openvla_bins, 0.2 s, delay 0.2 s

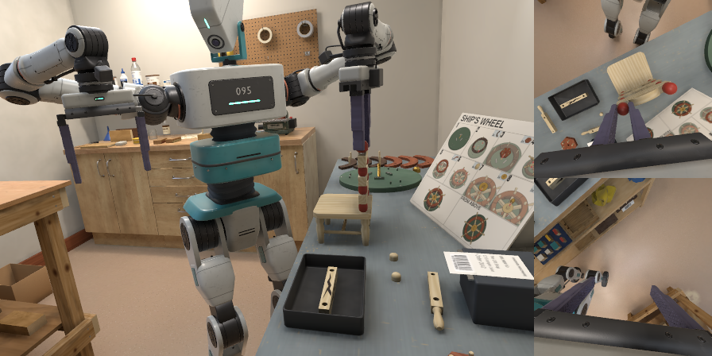R -330 -16 750, 9 96 25, -87 20 -44, 128. L 213 -78 786, 9 96 25, 55 -26 80, 25. Base. Camera 392, -9 -96 -25

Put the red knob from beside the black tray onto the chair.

128 128 128 128 128 128 255 128 128 128 135 211 148 73 128 128 128
